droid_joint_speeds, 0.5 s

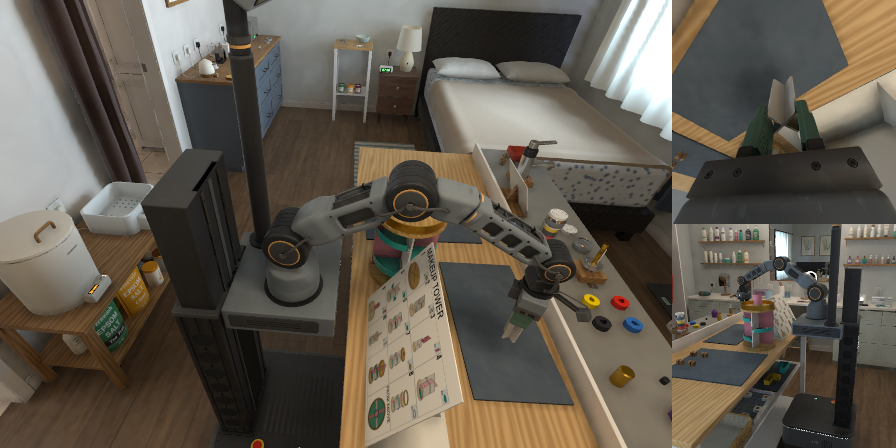R joints 7 49 69 0 62 19, 630 -73 192, 0 -1 -100, -44 -90 0, 31. Torso joints 579. Base. Camera 196 -631 900, -4 77 -64, 100 7 3

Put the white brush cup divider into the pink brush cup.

[-0.25, -0.59, 0.56, 0.01, 0.02, 0.41, 0.73, 0.000, 0.000, 0.000, 0.000]
